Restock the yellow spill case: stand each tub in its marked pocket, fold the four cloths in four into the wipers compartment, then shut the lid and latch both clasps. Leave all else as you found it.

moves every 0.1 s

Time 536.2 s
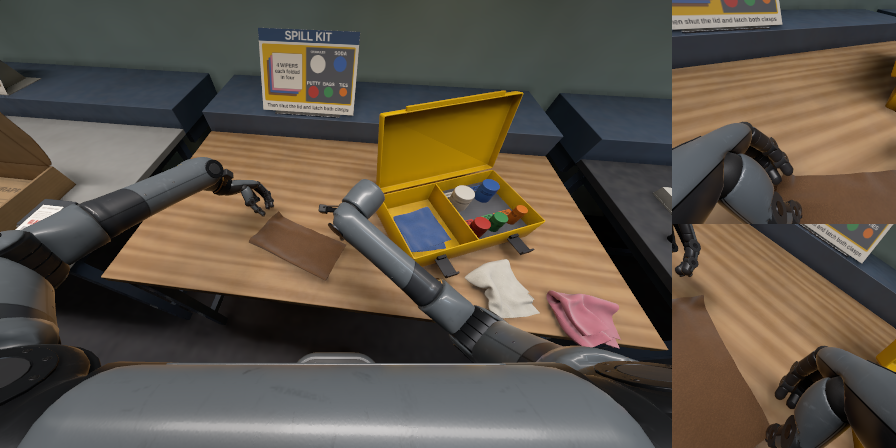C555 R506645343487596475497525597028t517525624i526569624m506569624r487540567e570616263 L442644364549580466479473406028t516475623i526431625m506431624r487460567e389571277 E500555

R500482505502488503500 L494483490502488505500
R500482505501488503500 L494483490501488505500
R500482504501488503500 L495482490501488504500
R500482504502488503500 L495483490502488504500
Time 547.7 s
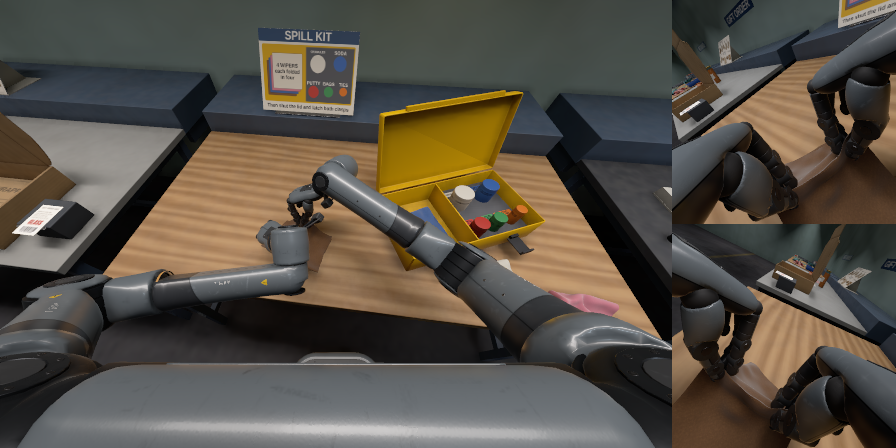C555 R473641351490598482405496530000t517537624i524554626m506555624r486542557e563599289 L464643330508598519582504443000t516464625i524448625m506448625r486457556e398592270 E500555

hold
hold
R501496500 L500496499
R502491501500501500500 L500491500500501500500
R503485501500502500500 L501485500500502500500
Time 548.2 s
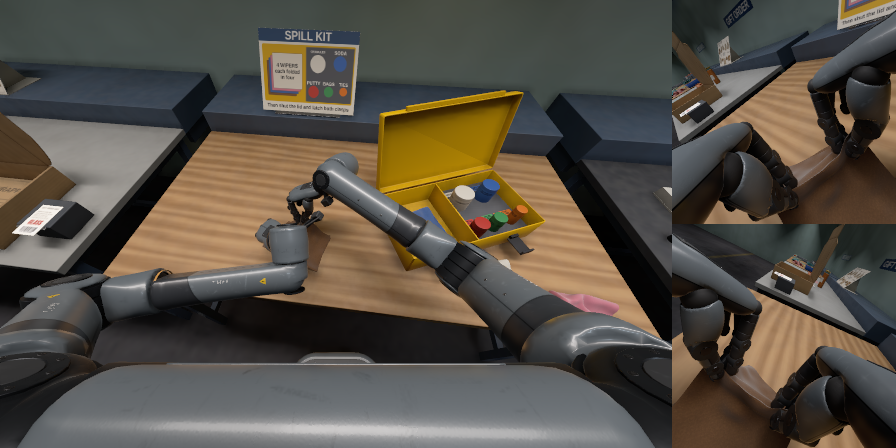C555 R473640350490598482405496531000t517537624i524554626m506555624r486542557e563599289 L464641330509598519581504442000t516464625i524448625m506448625r486457556e398592270 E500555

R504480501500502500500 L501480500500502500500
R505474501500503500500 L502474500500503500500
R506469501500503500500 L502470500500504501500e497490507
R506466502500504500500 L503467500500504501500e497488509
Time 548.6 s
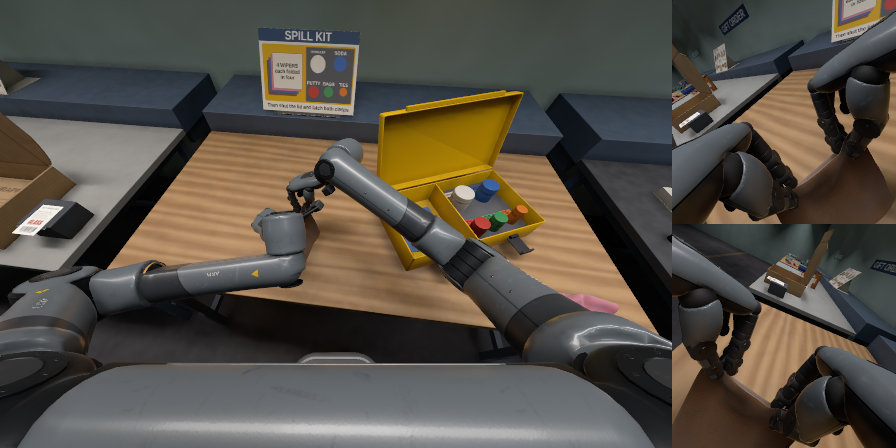C555 R475627350489598482406496535001t517537624i524554626m506555624r486542557e566598290 L465629330509598519578505438000t516464625i524448625m506448625r486457556e396589272 E500555

R508465502500504499500 L504466500499504500500e498489509
R513466500500505499500 L508466499499505500500
R519468498500506500500 L512468498500505500500
R527473497500506500500 L520473497500506500500e509491519
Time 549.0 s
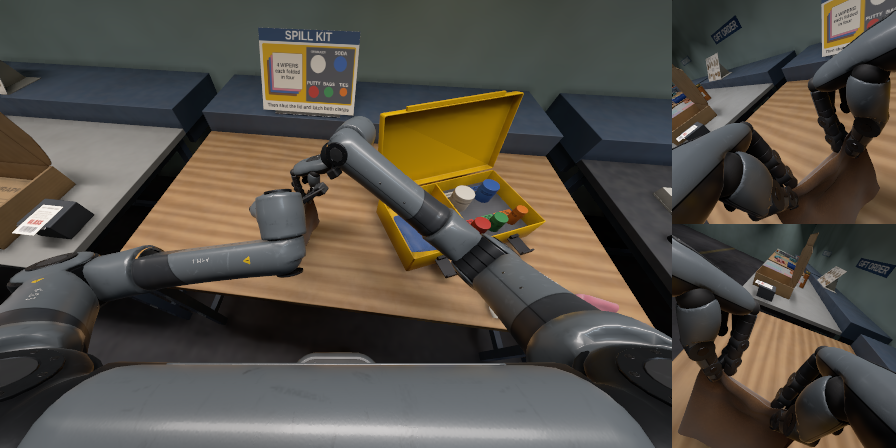C555 R480615350488598483409496541001t517537624i524554626m506555624r486542557e571596291 L468616330511598518575504433000t516464625i524448625m506448625r486457556e398586277 E500555

R532479496500506499500 L526479496499507500500e510480527
R536485494500507499500 L530486495499507500500e512476530
R538490493499507499500 L531491495499507500500e516480528
R539493493499507499500 L532492494499507500500e519485525
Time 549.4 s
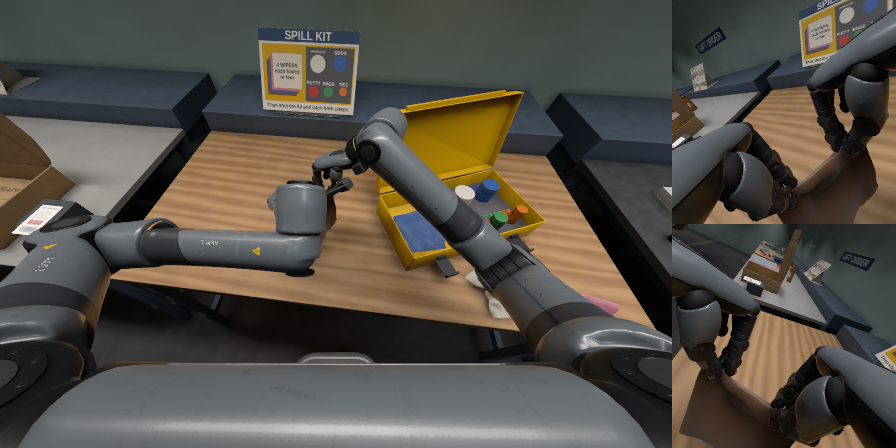C555 R494608347487598484413497550000t517537624i524554626m506555624r486542557e581597286 L480609329513598517568504426000t516464625i524448625m506448625r486457556e403577288 E500555

R539493493499507499500 L533493494499507499500e521487522
R539493492500507499500 L533494494499507499500e522489520
R539493492500507499500 L533494494499508500500e524492519
R539493493499507499500 L533493494499508500500e525494517
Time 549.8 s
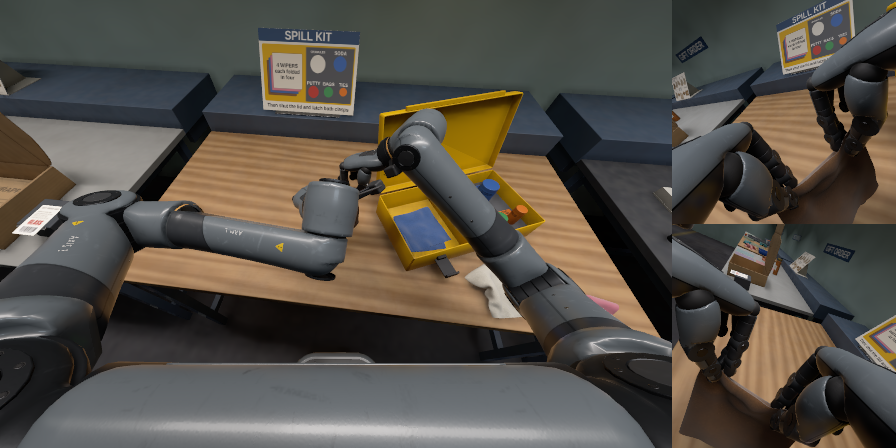C555 R512605343485598485420497560000t517537624i524554626m506555624r486542557e592598278 L496606326515598514558503419000t516464625i524448625m506448625r486457556e413573298 E500555

R539493493499507498500 L533494494499507499500e525494515
R538494492499507498500 L533494494499507499500e525485516
R538494492499507499500 L533495494499507500500e525475518
R539495491499507499500 L533495494499507500500e525470517
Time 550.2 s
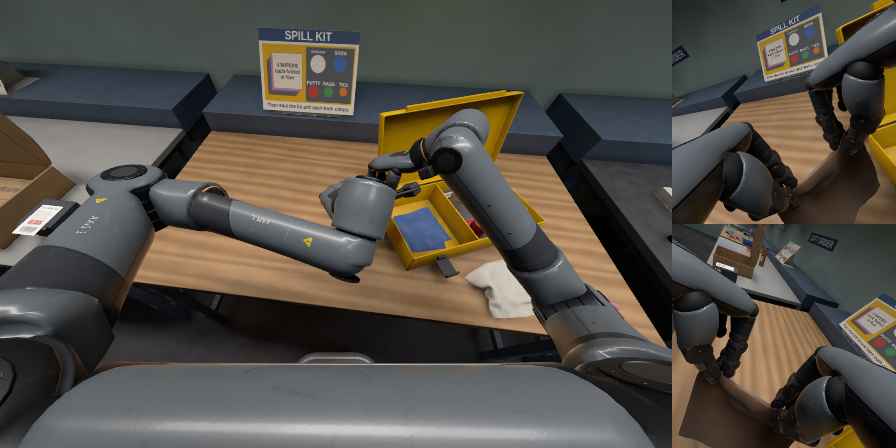C555 R528602339485598485427499568000t517537624i524554626m506555624r486542557e601598269 L511604324517598512550502413000t516464625i524448625m506448625r486457556e424566305 E500555

R540496491500507499500 L534496494499507499500e525471514
R539497491500506499500 L534497494499507499500e526469512
R538497491499506499500 L533498493499507499500e527476509
R538498491499507499500 L533498493499507499500e528490505
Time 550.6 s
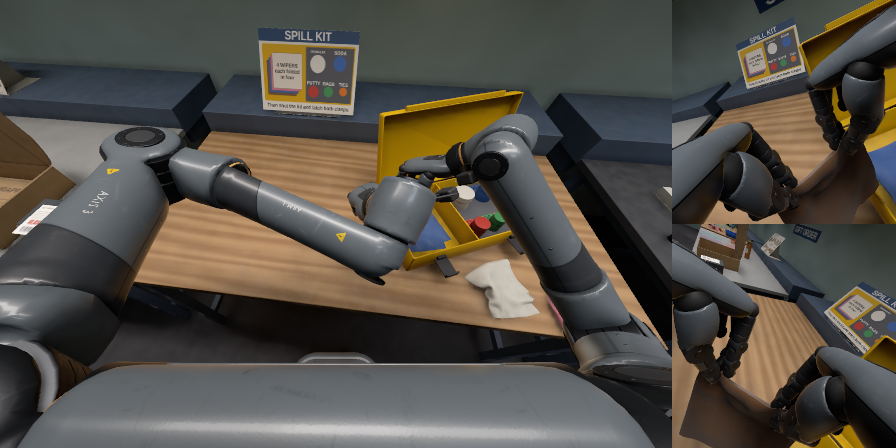C555 R544601335484598486433500575000t517537624i524554626m506555624r486542557e607597258 L525603322519598509541500409000t516464625i524448625m506448625r486457556e436554310 E500555

R539499490499507499500 L533499494499507500500e528498503
R539499490499507499500 L533500494499507500500e527499502
R538500490499507499500 L533501493499507499500e526498501
R538500490499506498500 L534500493499507499500
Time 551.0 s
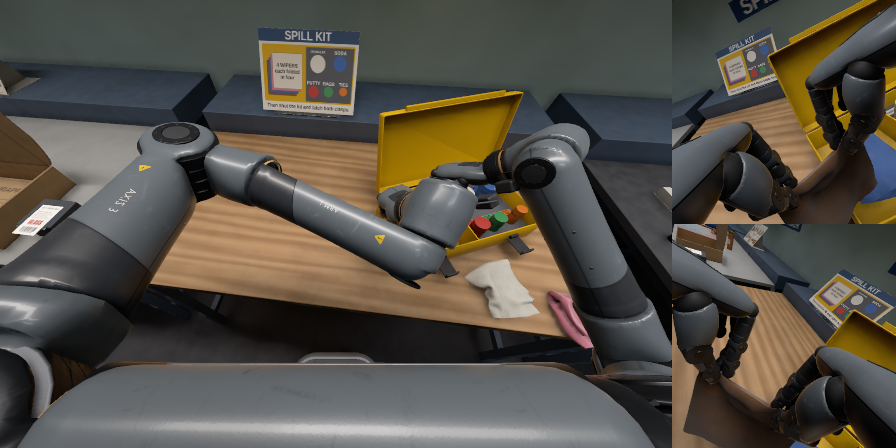C555 R558601332483598487441501581000t517537624i524554626m506555624r486542557e612597246 L538602320520598506533499406000t517464625i524448625m506448625r486457556e448554311 E500555

R538500490499506498500 L533500493499507499500
R538499490499507499500 L533500494499507499500
R538499490499507499500 L534501494499507499500e527491497
R538500490498507499500 L534501493499507500500e528482496
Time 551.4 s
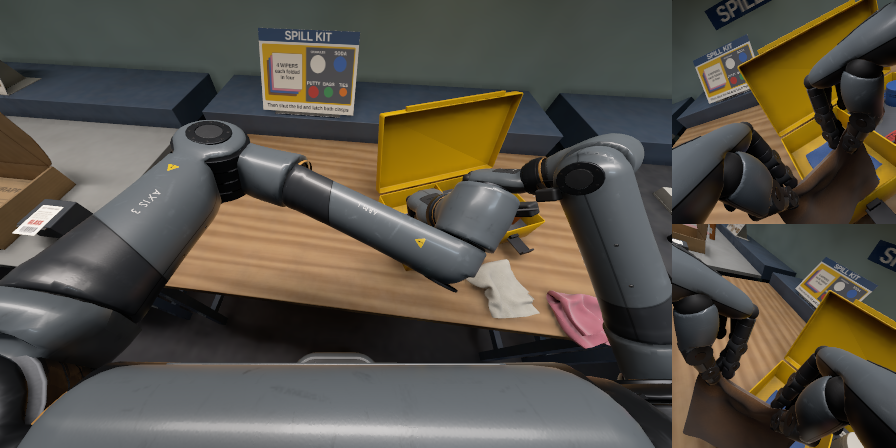C555 R575601327483598487450502586000t516537624i524554626m506555624r486542557e613597237 L555603317521598503523498403000t517464625i524448625m506448625r486457556e460553310 E500555

R539500489498507499500e502499482 L534500493499508500500e526486495
R538501489499506499500 L533501493499507499500e525496494
R536503490499506499500 L532503494498507499500e523503493
R530507493498505499500 L526508496498506499500e517502494
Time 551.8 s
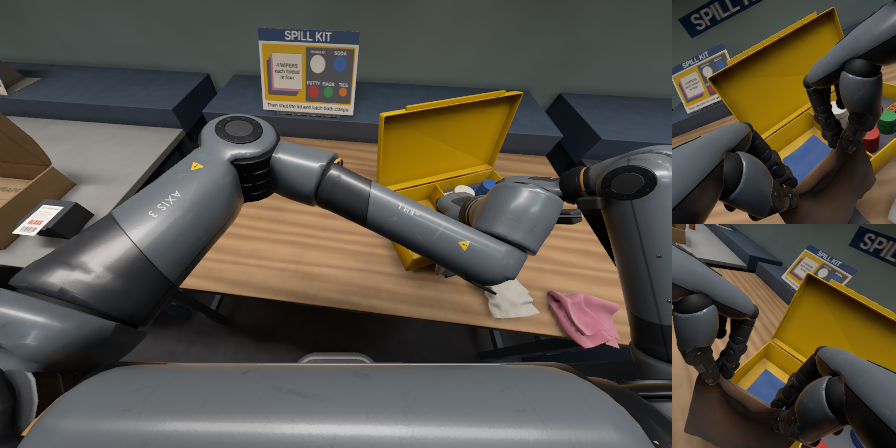C555 R589601323482597487457504590000t516537624i524554626m506555624r486542557e613596229 L567603315522598499514496401000t517464625i524448625m506448625r486457556e471549308 E500555

R522514495498504498500 L518516497498504499500
R512517498498502498500 L509518499498502499500
R505517500498501499500 L503517500498501499500
R502517501498501499500 L499517501498500499500
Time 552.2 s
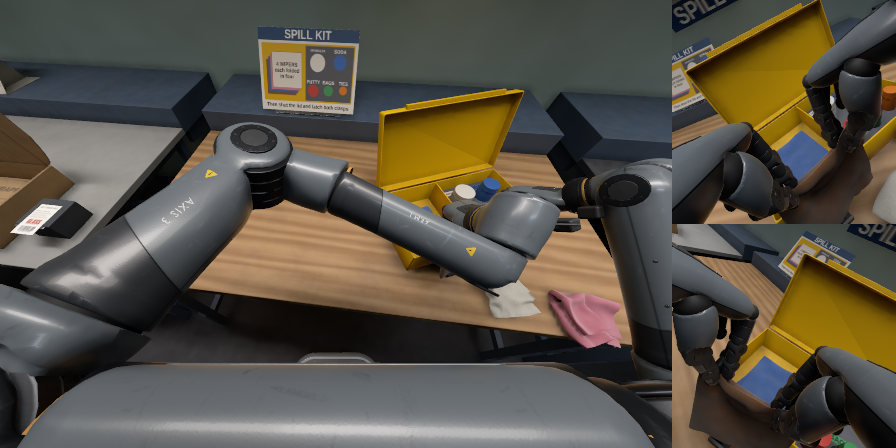C555 R594608321482597484460508592000t516537624i524554626m506555624r486542557e613596226 L573610314523597495510493401000t517464625i524448625m506448625r486457556e474551306 E500555

R501516501 L498516501498500499500
R501513501499500499500 L499514500
R502509501499500499500 L499511500499500499500
R502505501499500499500
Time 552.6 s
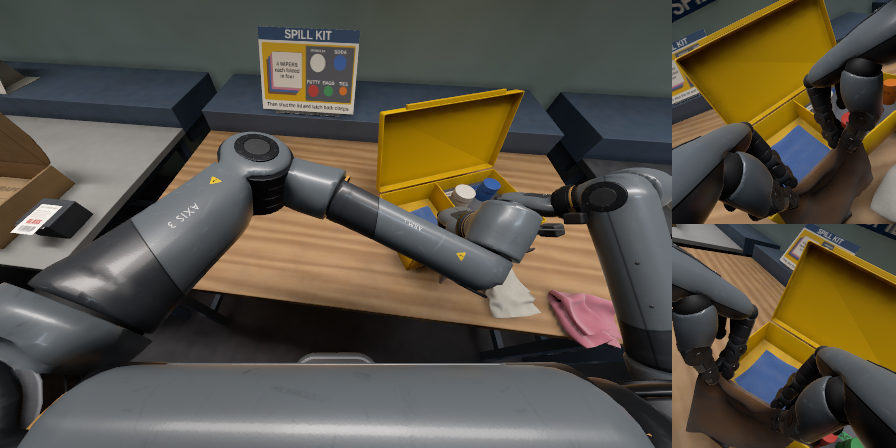C555 R594613321483597483461510591000t516537624i524554626m506555624r486542557e612597225 L573615315524597493510491401000t517464625i524448625m506448625r486457556e474554306 E500555

hold
hold
R501499500 L499501499
hold
